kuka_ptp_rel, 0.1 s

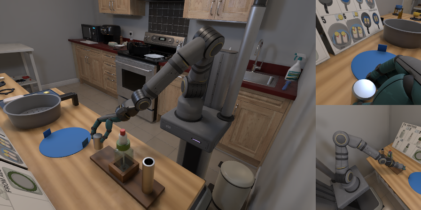R joints -45 29 -61 130 17 -10 72, 506 -142 89, 61 12 -78, 20 -98 0, 26, tips 12 21 104, 17 60 105, 3 60 105. Torso joints 579. Base. Camera 770 317 500, -72 -53 -46, -62 78 7

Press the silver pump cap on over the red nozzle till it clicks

PTP_REL {A1 -6.98, A2 -1.51, A3 -8.06, A4 -0.86, A5 -0.36, A6 4.01, A7 -1.70}
GRIP(11.9)
